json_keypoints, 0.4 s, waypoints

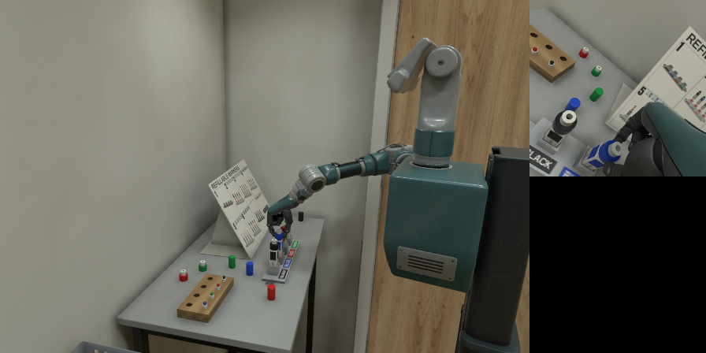R 503 -222 114, -1 -1 -100, 97 26 -1, 11, tips 15 27 124, 15 62 125, 7 45 69, -10 42 62, -22 41 56. Base. Camera 0 799 617, 46 -85 -26, -88 -48 1
{"arm": {"points": [503.4, -221.5, 234.2, 487.7, -226.2, 114.3, 517.9, -218.2, 114.1], "thumb": [14.6, 26.9, 124.3], "index": [15.4, 61.6, 125.2], "middle": [6.7, 44.7, 69.5], "ring": [-9.6, 41.6, 61.8], "little": [-21.8, 40.7, 56.0]}, "base": [0.0, 0.0, 0.000]}

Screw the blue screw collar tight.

{"arm": {"points": [503.6, -220.1, 234.6, 486.3, -225.0, 114.8, 519.5, -216.1, 114.5], "thumb": [2.3, 26.8, 123.6], "index": [26.7, 64.3, 125.1], "middle": [6.7, 44.6, 68.6], "little": [-21.6, 40.8, 56.1]}, "base": [-0.1, 0.1, 0.000]}
